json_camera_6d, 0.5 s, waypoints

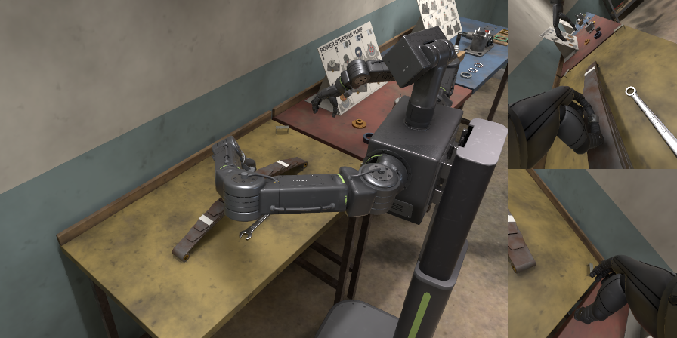R 260 -208 1704, -1 79 61, -90 -27 34, 58, tips 12 4 105, 18 75 105, 4 74 105, -10 75 102, -23 76 91. L -22 43 1475, -2 80 60, -48 52 -71, 5, tips 15 -26 90, 16 -52 92, 5 -37 54, -8 -34 48, -18 -34 44. Base. Camera 1038, 1 -79 -61
{"right": {"position": [0.260, -0.208, 1.704], "rotation": [-0.440, 0.547, -0.713, -0.898, -0.275, 0.343], "gripper": 0.058, "thumb": [0.012, 0.004, 0.105], "index": [0.018, 0.075, 0.105], "middle": [0.004, 0.074, 0.105], "ring": [-0.010, 0.075, 0.102], "little": [-0.023, 0.076, 0.091]}, "left": {"position": [-0.022, 0.043, 1.475], "rotation": [0.878, 0.301, -0.373, -0.479, 0.518, -0.709], "gripper": 0.005, "thumb": [0.015, -0.026, 0.090], "index": [0.016, -0.052, 0.092], "middle": [0.005, -0.037, 0.054], "ring": [-0.008, -0.034, 0.048], "little": [-0.018, -0.034, 0.044]}, "base": [0.000, 0.000, 0.000]}

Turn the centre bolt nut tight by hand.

{"right": {"position": [0.260, -0.208, 1.704], "rotation": [-0.439, 0.547, -0.712, -0.898, -0.274, 0.344], "gripper": 0.058, "thumb": [0.013, 0.004, 0.105], "index": [0.018, 0.075, 0.105], "middle": [0.004, 0.074, 0.105], "ring": [-0.010, 0.075, 0.102], "little": [-0.023, 0.077, 0.092]}, "left": {"position": [-0.020, 0.044, 1.476], "rotation": [0.777, 0.388, -0.496, -0.630, 0.472, -0.617], "gripper": 0.009, "thumb": [0.015, -0.023, 0.090], "index": [0.016, -0.053, 0.092], "middle": [0.005, -0.037, 0.054], "ring": [-0.008, -0.034, 0.048], "little": [-0.018, -0.034, 0.044]}, "base": [0.000, 0.000, 0.001]}
